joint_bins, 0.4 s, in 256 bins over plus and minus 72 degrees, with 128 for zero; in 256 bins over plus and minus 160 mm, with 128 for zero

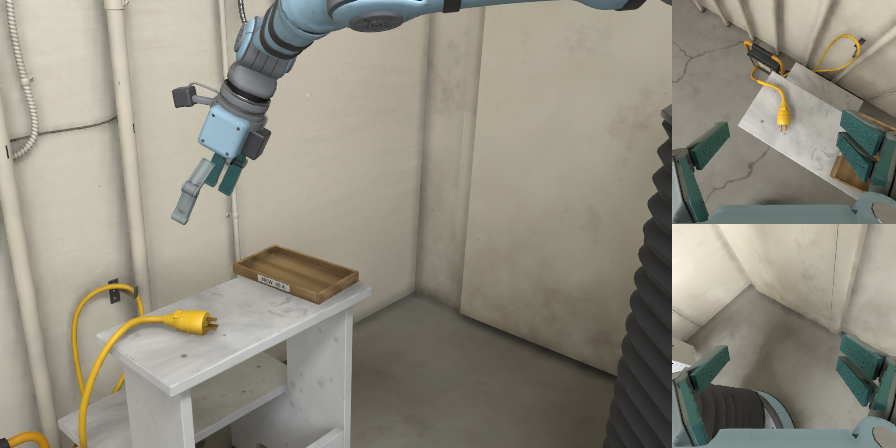R joints -64 60 120 -65 -18 -48, 237 -343 621, 77 17 -61, -1 -96 -29, 120. L joints -23 86 69 69 -54 -113, 276 713 702, 11 42 -90, 97 -23 1, 120. Torso joints 160. Camera -604 558 1017, 93 -3 -36, -3 -100 1

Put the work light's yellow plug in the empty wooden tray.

128 129 128 128 127 128 255 124 130 128 131 130 129 255 96
